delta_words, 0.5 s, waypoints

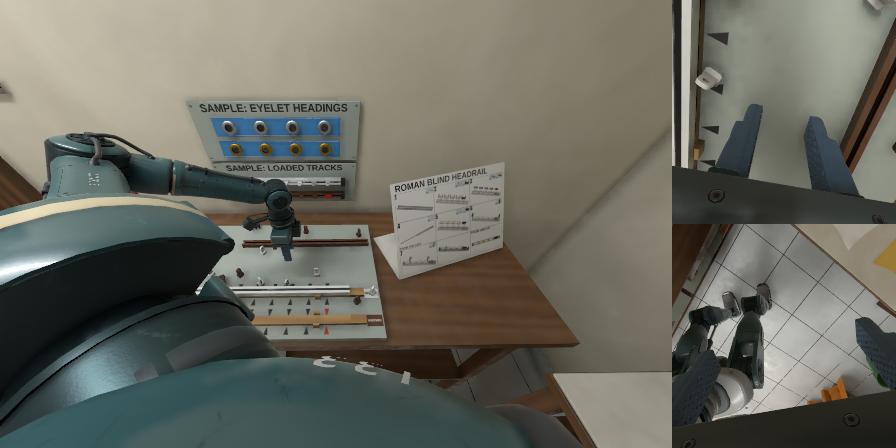R 405 124 -112, 0 100 0, 77 -1 -64, 110. L -142 522 438, 0 100 0, -1 0 100, 36. Base. Head 40 43. Camera 616, 0 68 73, 100 0 0

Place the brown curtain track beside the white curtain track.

R right 0 L right 34 down 12 away 89 ccw 1 B500500500 E500500
